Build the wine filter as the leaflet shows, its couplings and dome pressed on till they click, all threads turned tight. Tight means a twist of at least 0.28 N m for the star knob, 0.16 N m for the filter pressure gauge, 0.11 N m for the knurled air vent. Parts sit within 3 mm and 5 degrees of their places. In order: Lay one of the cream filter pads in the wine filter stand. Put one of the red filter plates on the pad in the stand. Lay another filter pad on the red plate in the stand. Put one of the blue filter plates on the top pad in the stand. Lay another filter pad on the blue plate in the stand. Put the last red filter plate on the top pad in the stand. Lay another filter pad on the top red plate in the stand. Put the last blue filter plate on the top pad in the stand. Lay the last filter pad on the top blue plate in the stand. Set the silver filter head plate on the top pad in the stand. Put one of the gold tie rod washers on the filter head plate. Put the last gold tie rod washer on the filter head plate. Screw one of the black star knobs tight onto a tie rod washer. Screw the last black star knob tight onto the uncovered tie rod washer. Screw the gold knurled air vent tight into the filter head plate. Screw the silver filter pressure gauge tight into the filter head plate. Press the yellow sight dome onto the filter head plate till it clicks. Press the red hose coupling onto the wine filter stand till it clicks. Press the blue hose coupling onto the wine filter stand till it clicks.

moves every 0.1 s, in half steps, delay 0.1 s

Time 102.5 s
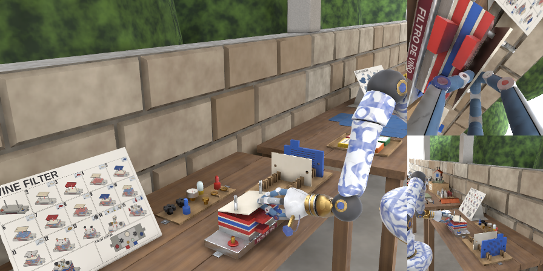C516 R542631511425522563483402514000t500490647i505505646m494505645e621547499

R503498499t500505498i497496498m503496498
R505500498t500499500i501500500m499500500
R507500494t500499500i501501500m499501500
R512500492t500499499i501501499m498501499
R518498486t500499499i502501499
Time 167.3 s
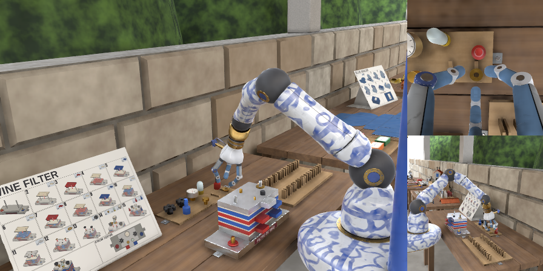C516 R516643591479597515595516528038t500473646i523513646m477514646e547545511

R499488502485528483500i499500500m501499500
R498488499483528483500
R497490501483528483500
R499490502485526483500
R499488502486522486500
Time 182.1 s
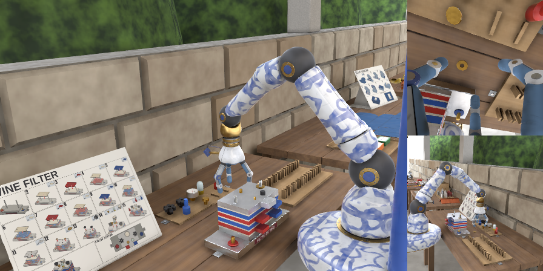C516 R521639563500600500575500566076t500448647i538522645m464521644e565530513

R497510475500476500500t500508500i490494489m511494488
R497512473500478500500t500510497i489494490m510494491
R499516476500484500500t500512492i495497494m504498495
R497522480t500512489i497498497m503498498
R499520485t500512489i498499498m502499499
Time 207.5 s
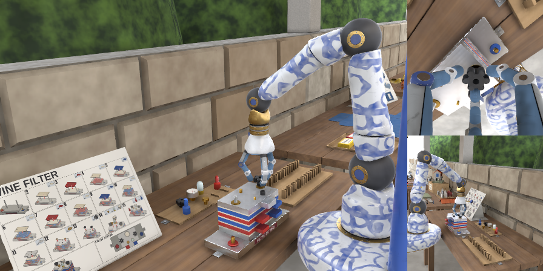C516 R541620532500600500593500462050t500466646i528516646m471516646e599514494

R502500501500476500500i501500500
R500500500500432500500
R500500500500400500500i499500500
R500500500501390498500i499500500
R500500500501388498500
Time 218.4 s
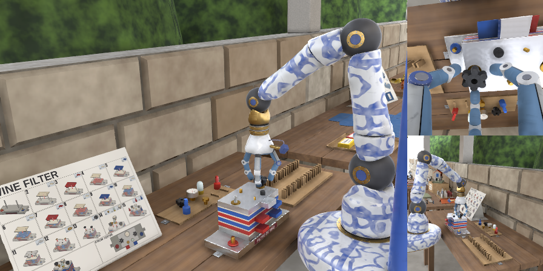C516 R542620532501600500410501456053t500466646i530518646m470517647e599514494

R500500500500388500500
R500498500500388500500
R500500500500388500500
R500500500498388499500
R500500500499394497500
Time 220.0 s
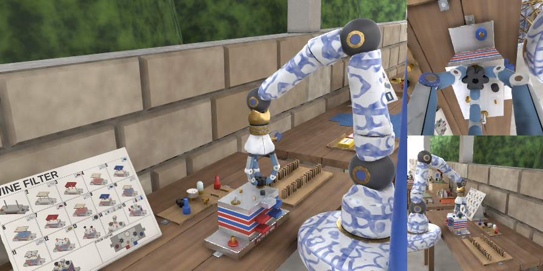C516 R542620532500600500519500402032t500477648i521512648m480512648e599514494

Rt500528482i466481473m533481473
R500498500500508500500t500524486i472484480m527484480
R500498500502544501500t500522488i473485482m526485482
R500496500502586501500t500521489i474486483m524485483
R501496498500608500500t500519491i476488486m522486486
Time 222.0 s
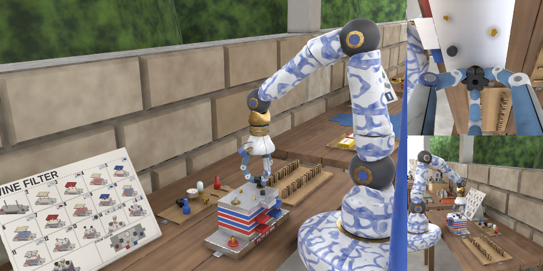C516 R542621532501600499499501600027t500479645i518511645m481511645e599514494

R498496499502612501500
R498496499502614501500
R500496500501614503500
R500496500502612501500
R500496500500612500500
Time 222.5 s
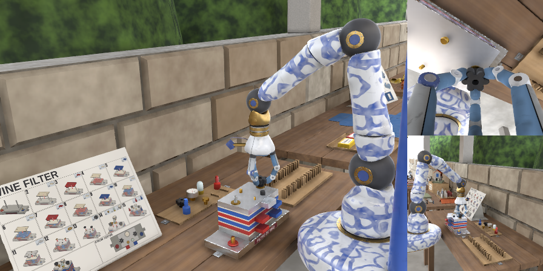C516 R542621532500600500579500562027t500479645i519511645m482511645e599514494

R498496499500612500500
R500496500501612503500m531479476
R500496500502606501500
R500496500500570500500
hold
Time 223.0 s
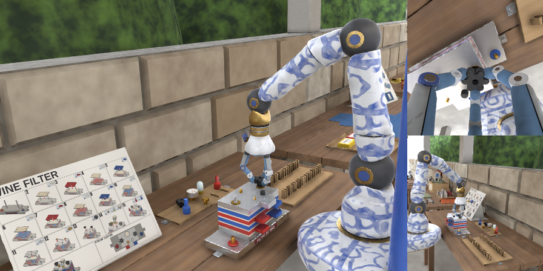C516 R542621532501600500595499469027t500479645i519511645m481511645e599514494

Rt500524486i470483478m529481478
Rt500519490i476486484m523484484
Rt500516492i480488488m520486488
Rt500506498i493496497m507495497
Rt500500499i499500500m500501500
Rt500499500i501500500m499501500
Rt500499500i501500500
Rt500499500i501501500m499500500
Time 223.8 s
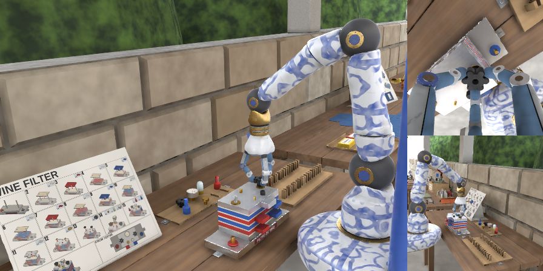C516 R542620532500600500594500467033t500476646i521513646m479513646e599514494

Rt500494500i505502500m495503500
Rt500489500i509505500m491505500
Rt500490501m491505500
Rt500495500i505503500m495503500
R500500500500494500500t500499500
R500500500500456500500
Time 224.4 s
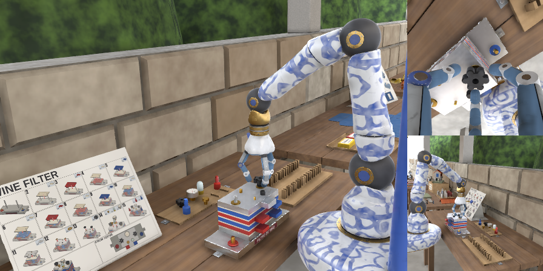C516 R542620532500600500595500467053t500465646i530517646m470518646e599514494

R500500500500414500500
R500500500500392500500
R500498500500388500500
R500498500500388500500
R500500500500388500500
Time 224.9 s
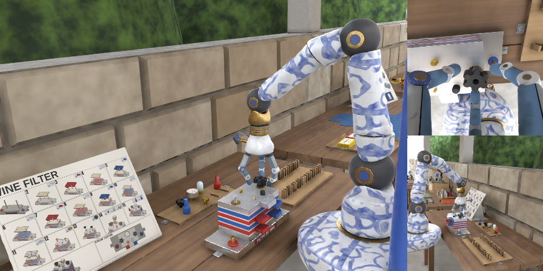C516 R541620532500600500584500554053t500466646i530517646m470518646e599514493

R500500500499388497500
R500500500499388497500
R500500500500388500500
R502500501500386500500
R500498500498386499500
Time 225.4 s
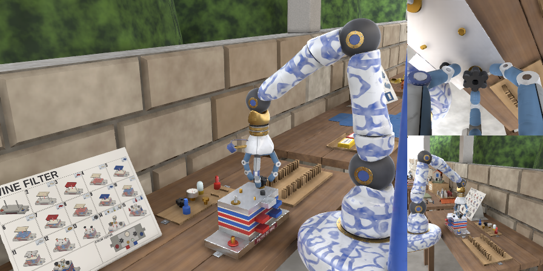C516 R542620532500600500510500599053t500466646i530517646m470518646e599514493

R500498500498388499500
R500500500500388500500
R500500500500386500500
R500500500501386498500
R500500500501388498500
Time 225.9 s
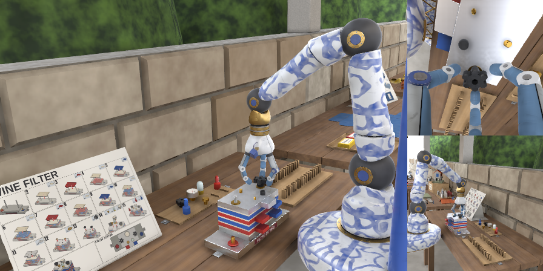C516 R541620532500600500421500561053t500466646i530517646m470518646e599514493

R500500500498388499500
R500500500498388499500
R500500500500388500500
R500498500501388498500
R500498500501388498500
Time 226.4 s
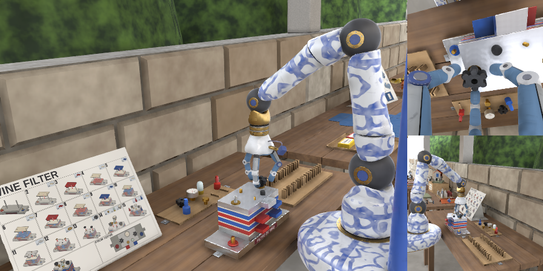C516 R542620532500600500410500457053t500466646i530517646m470518646e599514494

R500500500500388500500
R500500500498388499500
R502500501500388500500
R500500500500388500500
R500500500500394500500
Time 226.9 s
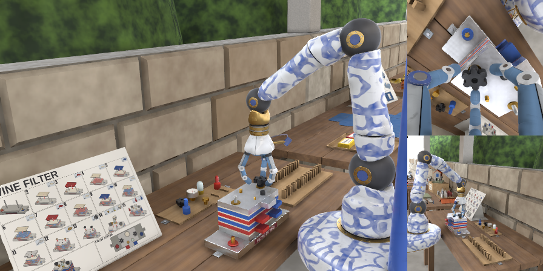C516 R542620532500600500478500402053t500466646i530517646m470518646e599514494

R500500500501432498500
R500500500501474498500
R501498498500494500500
hold
hold
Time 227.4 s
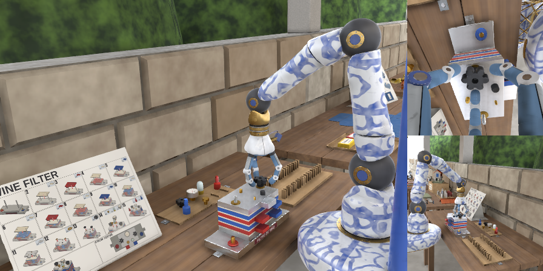C516 R542620532500600500519500402053t500466646i530517646m470518646e599514494

hold
hold
R500502500
hold
R500502500
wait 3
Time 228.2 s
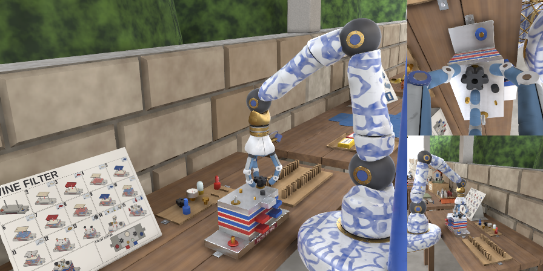C516 R542621532500600500519500402053t500466646i530517646m470518646e599514494

Rt500504500i496498500m504497500
Rt500510500i491495500m509495500
Rt500510501i490494501m510494501
Rt500510500i490494500m510494500
Rt500503500i498499500m502499500
R500500500t500508496i490494494m509494494
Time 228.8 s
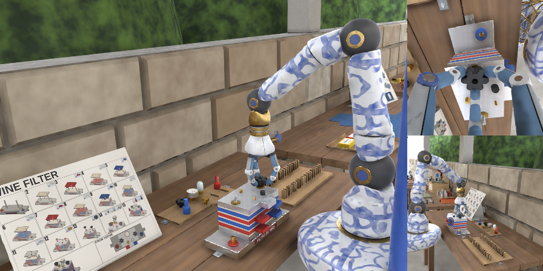C516 R542621532500600500519500402033t500475647i522512647m479512647e599514494

Rt500515492i480488488m519489488
R500500500t500520489i475486483m525486484
R500498500500524500500i476487485m523487485
R500498500500568500500t500521489i474485483m526485483
R500496500500600500500t500519490i474486484m525486484
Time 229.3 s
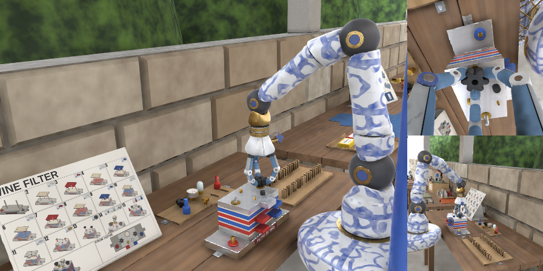C516 R542621532501600500498500400028t500478645i520510645m482511645e599514494

R500496500502612501500i475487485m524486485
R500496500502614501500t500522489i472485482m527484482
R500496500499614502500t500524487i469484478m530482479
R500496500499612502500t500526485i467483476m531481476
R501496498500612500500m531481477
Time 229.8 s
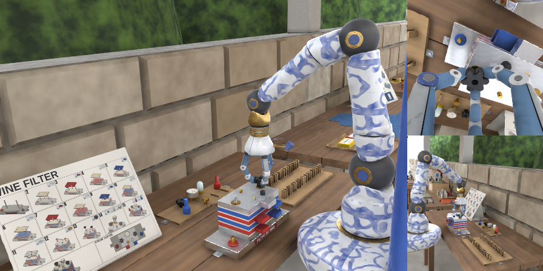C516 R542621532500600500414500448028t500478645i519510645m482511645e599514494

R501496498502612501500
R501496498502614501500
R501496498500614500500
R500496500499612502500
R500496500501612503500
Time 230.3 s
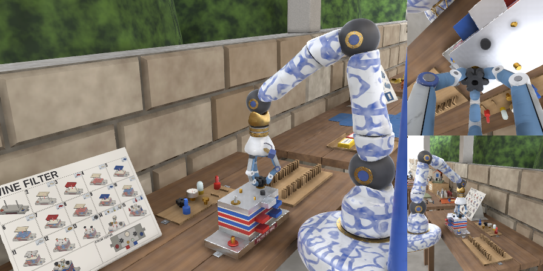C516 R542621532501600500411501545027t500478645i519511645m481510645e598514494

R501496498502614501500
R499496497500614500500
R498496499500612500500
R498496499500612500500
R498496499502614501500
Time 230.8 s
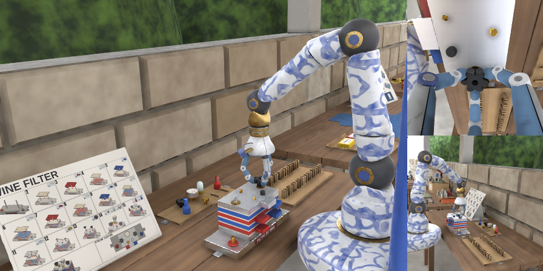C516 R542621532501600500490500600027t500478644i518511645m481511645e598515494

R501496498501614503500
R501496498501614503500
R498496499500612500500
R498496499500612500500
R498496499502612501500
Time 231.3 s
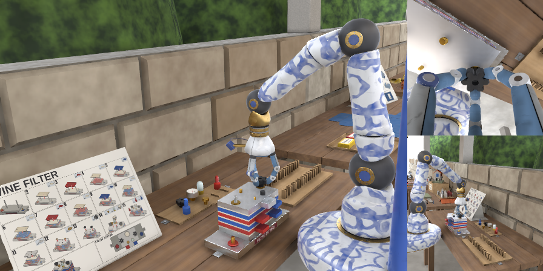C516 R542621532501600500579500561027t500479644i519511645m481511645e598515494

R500496500501612503500
R500496500501614503500
R500496500500614500500
R498496499500588500500
R498496499500546500500
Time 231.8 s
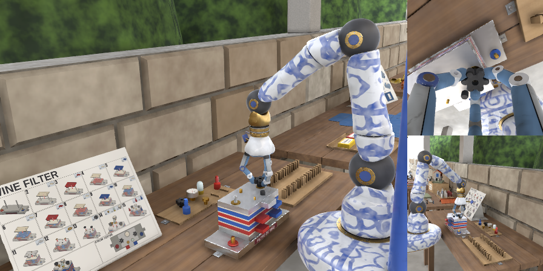C516 R542622532501600500595499468027t500479644i519511645m482511645e598515494

R501496498502514501500
hold
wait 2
Rt500513494i482491490m517490490
R498496499500500500500t500499500i499500500m501500500
Ri501500500m499500500
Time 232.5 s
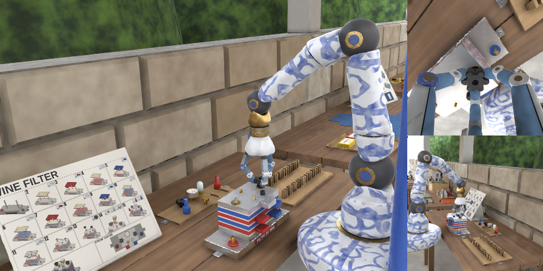C516 R542621532501600500594500465029t500477645i520511645m481512645e598514494

Rt500499500i501500500m499500500
Rt500499500i501500500m499500500
Rt500498500m498500500
Rt500491501i507504500m492504500
Rt500489501i509505500m490505500
Rt500492501i509505500m492504501
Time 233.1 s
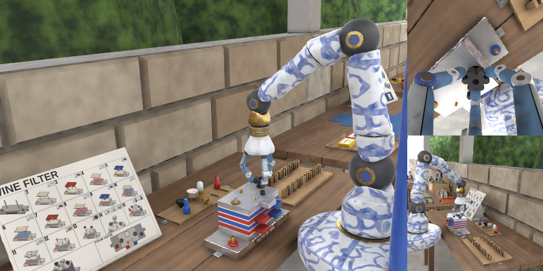C516 R541621532500600500594500466046t500469646i527515646m474515646e598514494

R502500501t500497501i504502501m496502501
R502500501500476500500
R500500500500434500500i499500500
R500500500500400500500
R500500500498390499500i499500500
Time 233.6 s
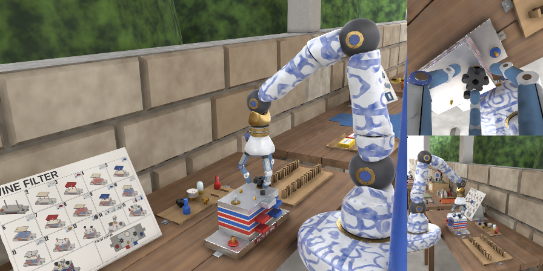C516 R542621532500600500600500495054t500466647i530518647m470518647e598514493

R500498500498388499500
R500498500500388500500
R500500500500386500500
R502500501500388500500
R500500500501388498500
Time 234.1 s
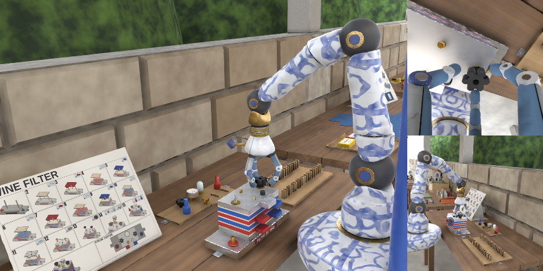C516 R542621532500600500549500587053t500466647i530518647m470518647e599514494

R500500500501388498500
R500500500498386499500
R500500500498388499500
R500498500500388500500
R500498500500388500500
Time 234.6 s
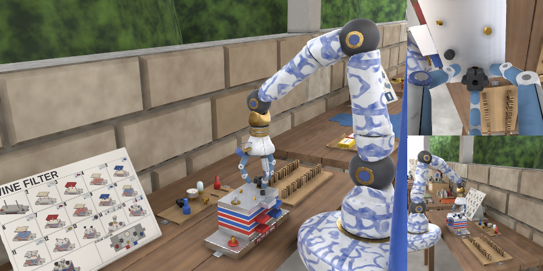C516 R542621532500600500462500592053t500466647i530518647m470518647e599514494

R500500500499388497500
R500500500499388497500
R500500500500386500500
R500500500500386500500
R500500500500388500500
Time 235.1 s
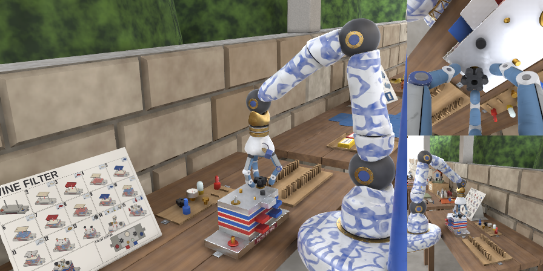C516 R542621532500600500401500517053t500466647i530518647m470518647e599514494

R499500502499388497500
R502498501501388498500
R500500500500388500500
R500500500500388500500
R500500500498388499500
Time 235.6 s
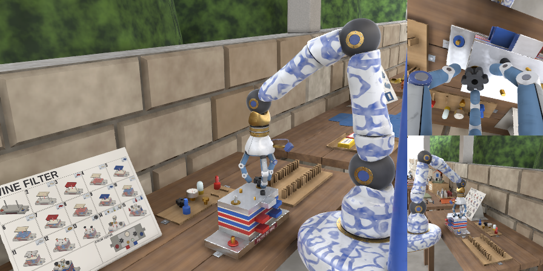C516 R542621532500600500441500419053t500466647i530518647m470518647e599514494

R500498500499388497500
R500500500500386500500
R500500500500410500500
R500500500500456500500
R500500500500488500500
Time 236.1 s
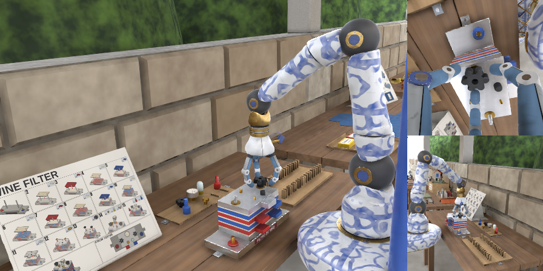C516 R542621532500600500517500401053t500466647i530518647m470518647e598514494

hold
hold
Rt500506500i495497500m505497500
Rt500511500i490494500m510494500
Rt500512500i490494500m510494500
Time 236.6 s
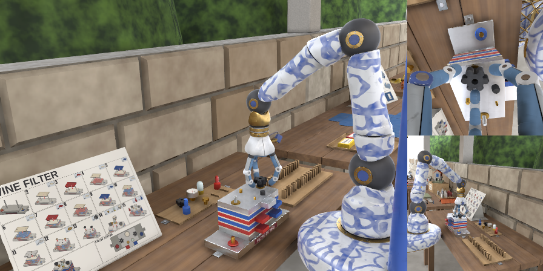C516 R542621532500600500517500401040t500473647i524514647m476514647e599514494

Rt500512500i489494500m511494500
Rt500503498i496498498m504498498
Rt500513493i483490490m516491491
Rt500524485i470483478m529483479
R500498500t500523487i472484481m526485482
